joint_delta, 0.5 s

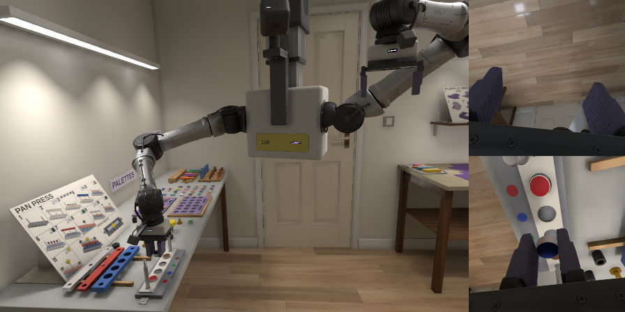R joints 69 53 -97 97 73 -68 28, 490 -312 872, -1 0 -100, 34 -94 0, 25. L joints -3 126 28 120 132 -90 41, 342 336 1348, 0 0 -100, 0 -100 0, 94. Torso joints 574. Base. Camera 1069 288 1333, -88 -44 -19, -44 90 -5

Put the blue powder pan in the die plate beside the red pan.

R468465491437486544480497 L500499500500500500500500 B500500500
